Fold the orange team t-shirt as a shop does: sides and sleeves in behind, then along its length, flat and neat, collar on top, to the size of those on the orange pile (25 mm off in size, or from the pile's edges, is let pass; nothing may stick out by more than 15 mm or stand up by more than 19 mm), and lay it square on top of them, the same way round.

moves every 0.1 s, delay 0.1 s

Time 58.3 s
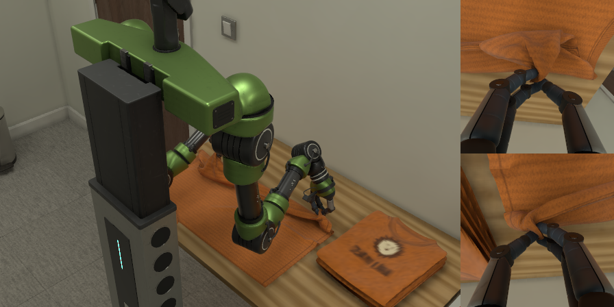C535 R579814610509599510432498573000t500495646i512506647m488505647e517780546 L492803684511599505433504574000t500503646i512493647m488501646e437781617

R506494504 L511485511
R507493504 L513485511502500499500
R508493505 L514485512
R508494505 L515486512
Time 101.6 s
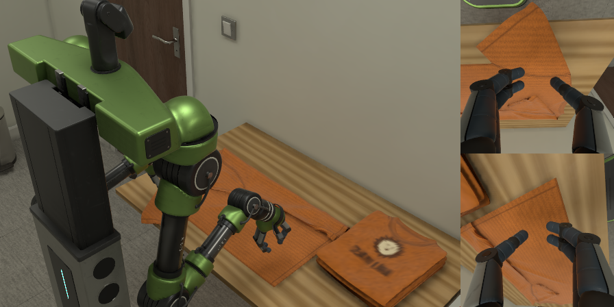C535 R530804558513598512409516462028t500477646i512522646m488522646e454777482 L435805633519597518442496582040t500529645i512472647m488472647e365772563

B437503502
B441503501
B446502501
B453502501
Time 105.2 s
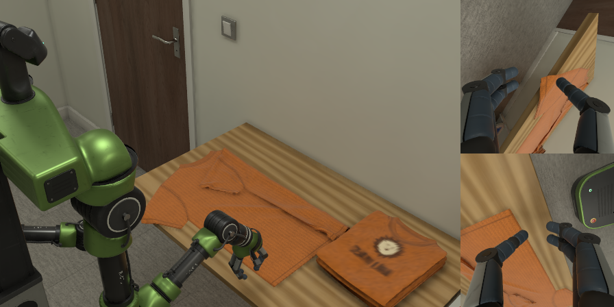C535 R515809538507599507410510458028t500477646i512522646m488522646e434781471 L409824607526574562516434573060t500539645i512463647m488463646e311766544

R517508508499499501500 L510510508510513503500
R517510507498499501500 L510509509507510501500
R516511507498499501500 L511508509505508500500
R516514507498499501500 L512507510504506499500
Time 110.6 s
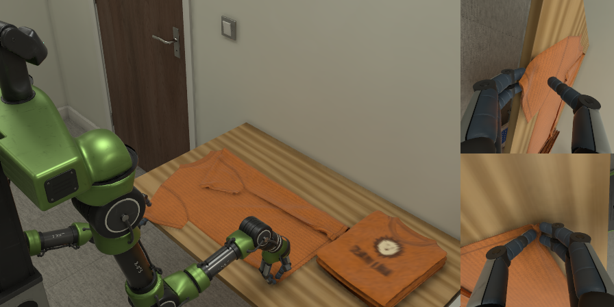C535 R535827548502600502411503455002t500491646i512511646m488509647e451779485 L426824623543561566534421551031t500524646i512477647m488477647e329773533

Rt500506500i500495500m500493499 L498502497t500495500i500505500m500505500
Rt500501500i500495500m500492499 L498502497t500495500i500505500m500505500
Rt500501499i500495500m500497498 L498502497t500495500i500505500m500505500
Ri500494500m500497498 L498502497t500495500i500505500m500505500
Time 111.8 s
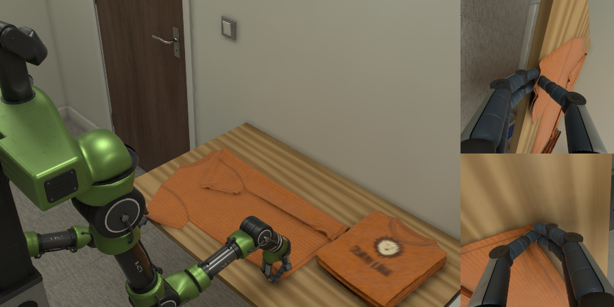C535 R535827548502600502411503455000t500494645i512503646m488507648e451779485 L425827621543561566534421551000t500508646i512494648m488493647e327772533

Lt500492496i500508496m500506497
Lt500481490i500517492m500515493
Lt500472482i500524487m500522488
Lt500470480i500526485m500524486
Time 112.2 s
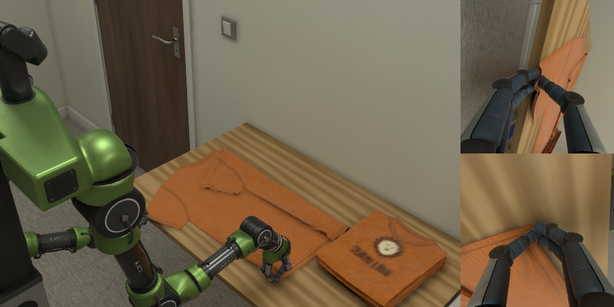C535 R535827548502600502411503455000t500494645i512503646m488507648e451779485 L425827620543561566534421551000t500506646i512495648m488495647e327772533

Lm500523487
hold
Lt500471481i500525486
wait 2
R499499499 L500497500499500501500
R499497499499500501500 L501493501498500501500
R500495499 L502490501498500502500
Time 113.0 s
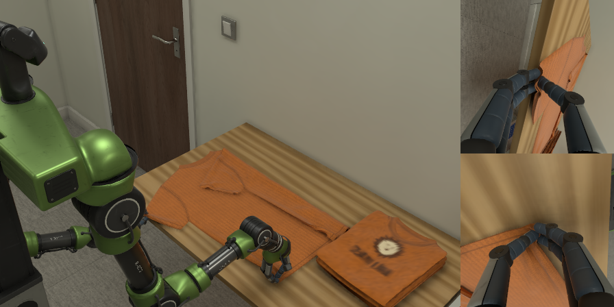C535 R535827548502600502411503455000t500494645i512503646m488507648e451779485 L425827621543562565534422552000t500505646i512496648m488496647e327772533

R500494500 L503488502497500502500
R500493500499500501500 L503486503497499502500
R499492500 L504485503496499502500
R500491500499500501500 L504483504496499502500
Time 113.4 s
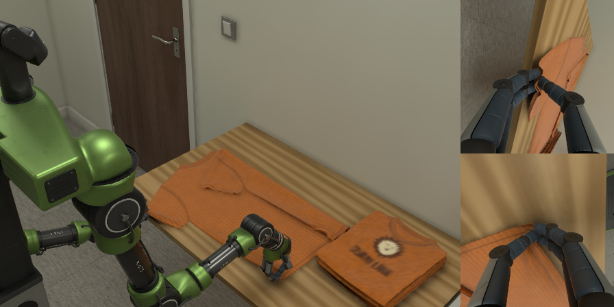C535 R535825548501600501411501455000t500494645i512503646m488506648e452779486 L426823621541565564536424554000t500505646i512496648m488496647e327772533

R500491500499500501500 L506482504496500503500
R500491500499500501500 L507481505495500503500
R500491500498500502500 L508480506495500503500
R500491500 L508479507495500503500
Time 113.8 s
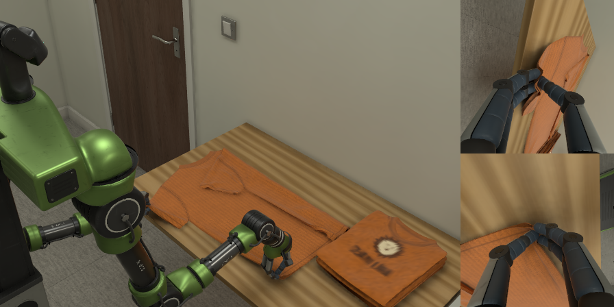C535 R535822548500600500411499455000t500494645i512503646m488506648e453779487 L428818623539570560538428559000t500505646i512496648m488496647e328773533

R500490500498500502500 L509478508495499503500
R500490500498500502500 L510476509494499504500
R501490501497501503500 L511475510492499505500
R502490502497501503500 L514473512491500506500
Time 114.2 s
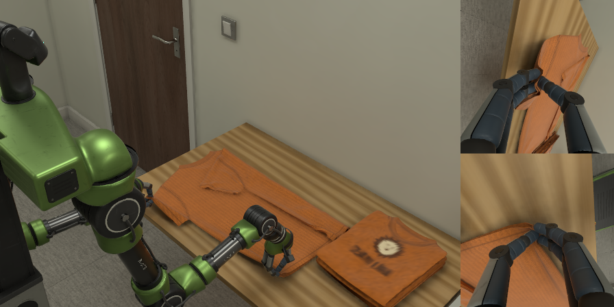C535 R535820548497600498411496455000t500494645i512503646m488506648e455778488 L431811626535574557539433563000t500505646i512496648m488496647e332774534

R503490503496501504500 L516473513490500506500
R504490504496501504500 L518472514489500506500
R505490505496500504500 L518471515489499507500
R507489506496500504500 L519471516489500507500
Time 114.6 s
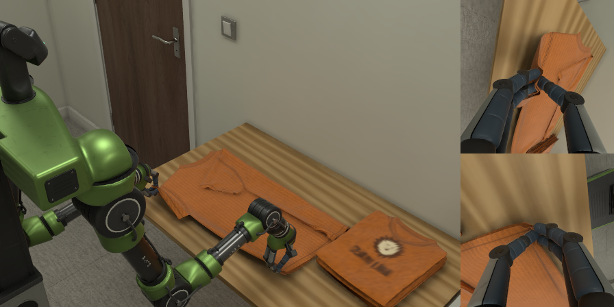C535 R537817549493600493410491457000t500494645i512503646m488506648e458777491 L436803630530582548543443571000t500505646i512496648m488497647e341778539

R507490506496501504500 L520472516489500507500
R508490507497501504500 L521473517489499506500
R508491507497501504500 L521475517489499506500
R508492507496501504500 L520478518489499506500
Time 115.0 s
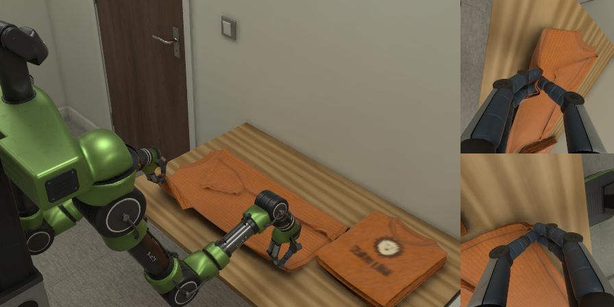C535 R539814551488599489411485457000t500494645i512503646m488507648e464774496 L442794636523590538546456577000t500505646i512496648m488497647e355781549

R507493507496501504500 L519480517489499506500
R507493507496500504500 L518481517489500507500
R507494507496500504500 L518482517489500507500
R508494507496500504500 L518484517489500506500
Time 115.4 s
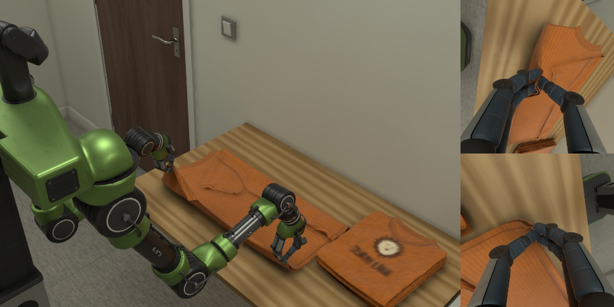C535 R541812553484598486411480459000t500494645i512503646m488507648e469771500 L448789640517594528548467582000t500505646i512496648m488497646e370780561

R508494507496501504500 L518485516490499506500
R507494507496501504500 L517486516490499506500
R507494507496501504500 L516487515491499505500
R507495506496500504500 L515489515491500505500
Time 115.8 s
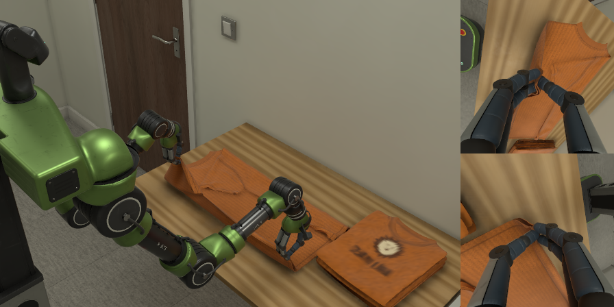C535 R544810556479596481412473461000t500494645i512503646m488507648e474767505 L455784646509598516549482585000t500505646i512496648m488497646e383777573

R507496506496500503500 L515490514492500504500
R507496506497500503500 L514492513492500504500
R506497506497501503500 L513493512493500504500
R505497505 L512494511493499504500
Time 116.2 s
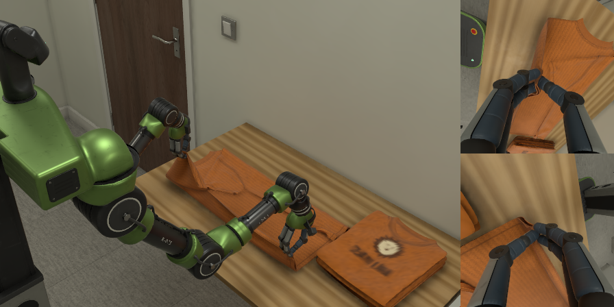C535 R546809558475594477413468462000t500494645i512503646m488507648e479763509 L459782650504600508550491586000t500505646i512496648m488497646e392772581

R505497505498500502500 L510494509494499503500
L507496506
L503497503498500501500
hold
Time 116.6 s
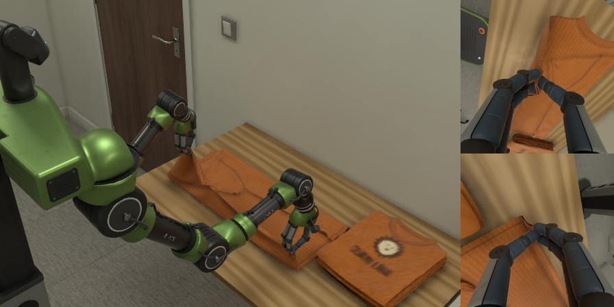C535 R548809560473593475414465463000t500494645i512503646m488507648e482759512 L463780653500600501549499587000t500505646i512496648m488497646e398767587

hold
hold
hold
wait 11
R499499499 L499499499 B501500500
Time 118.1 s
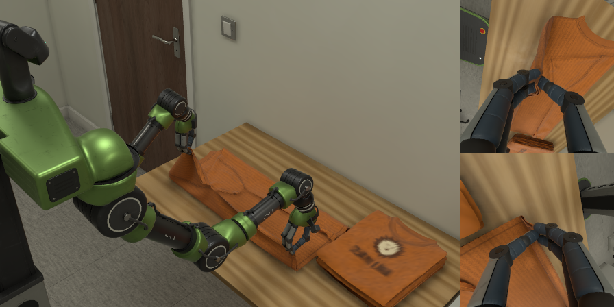C535 R548808560473593475414465463000t500494645i512503646m488507648e482759512 L463780654500600500549500587000t500505646i512496647m488497646e398767588

R498499498 L498499498
R497499497 L497499498 B502500500
R496499496 L496499497 B504500500
R495499496 L495499496 B505500500
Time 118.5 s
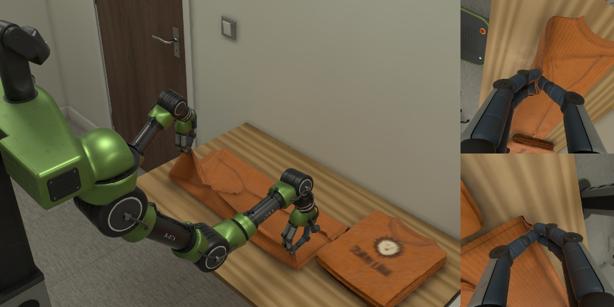C535 R548808560473593475414465463000t500494645i512503646m488507648e482760512 L463780654500600500549500587000t500505646i512496647m488497646e398767588

R495500495 L495500495 B506500500
R494500494 L493500494 B507500500
R492499493 L492499493 B507500500
R491499492 L491500492 B508500500
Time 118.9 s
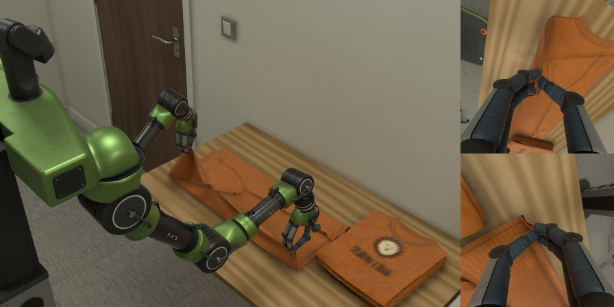C535 R549808560473593475414465463000t500494645i512503646m488507648e483761512 L463780654500600500549500587000t500505646i512496647m488497646e399768589

R490499491 L490499491 B509500500
R490499491 L489499490 B510500500
R489500490 L489500490 B511499500
R488499489 L488500489 B512499500
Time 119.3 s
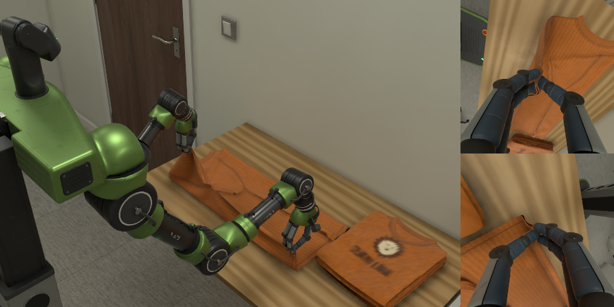C535 R549808560473593475414465463000t500494645i512503646m488507648e483763513 L463780654500600500549500587000t500505646i512496648m488497646e400769589

R488499488 L488499488 B513500500
R486499488 L486499488 B513500500
R485499488 L485499488 B514500500
R485500487 L485499487 B514500500
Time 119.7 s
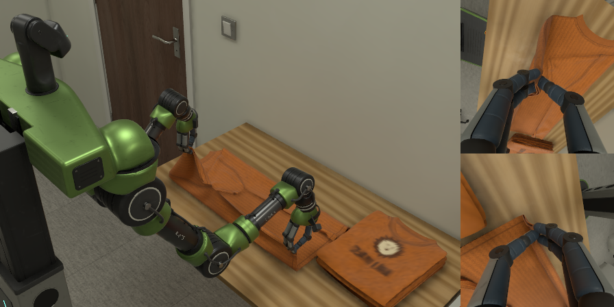C535 R549808561473593475414465463000t500494645i512503646m488507648e484767513 L464780655500600500549500587000t500505646i512496648m488497646e401771590

R485500486 L485499486 B515500500
R484500485 L484500485 B515500500
R484499485 L484499485 B516499500
R483499485 L483500485 B516499500
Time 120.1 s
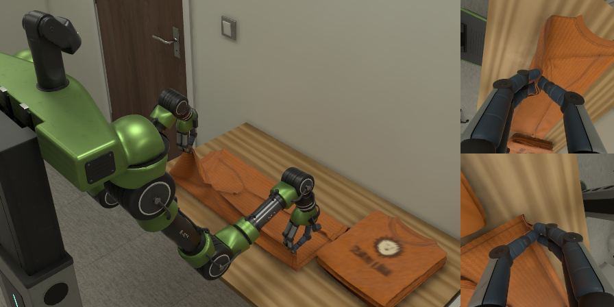C535 R549809561473593475414465463000t500494645i512503646m488507648e484770514 L464780655500600500549500587000t500505646i512496648m488497646e403773592

R483499485 L483499485 B517500500
R483499484 L482500484 B517500500
R482499485 L482499485 B517500500
R483499484 L482500484 B517500500
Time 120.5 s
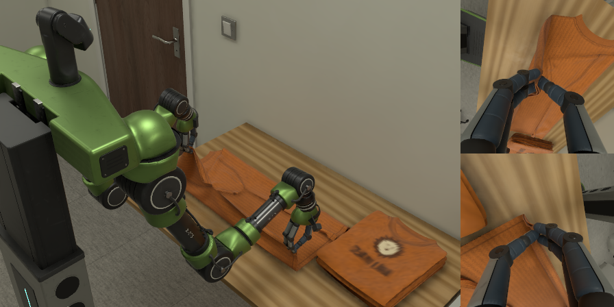C535 R550808561473593475414465463000t500494645i512503646m488507648e485773515 L464780655500600500549500587000t500505646i512496648m488497646e404776593

R482500484 L482499484 B517500500
R483500484 L482499484 B516499500
R483500484 L482499484 B516499500
R483499484 L483499484 B517500500
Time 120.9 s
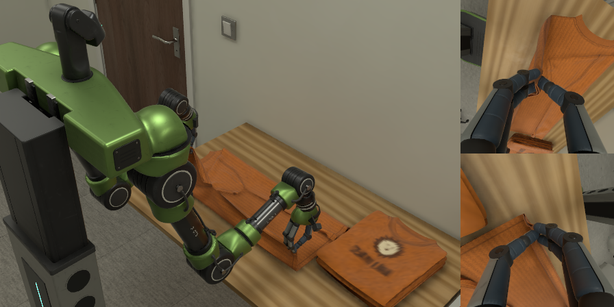C535 R550808561473593475414465463000t500494645i512503646m488506648e486776516 L464780655500600500549500587000t500505646i512496648m488497646e405778594

R483499485 L483500484 B517500500
R483500486 L483500486 B516500500
R483499485 L483500485 B516500500
R483499485 L483499485 B516500500
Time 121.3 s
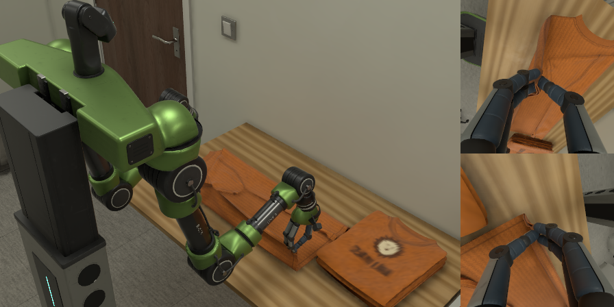C535 R550809562473593475414465463000t500494645i512503646m488506648e486778517 L464780655500600500549500587000t500505646i512496648m488497646e406779595

R484499485 L484499485 B515499500
R485500486 L485499486 B514499500
R485500486 L485499486 B513500500
R486499487 L486499487 B513500500
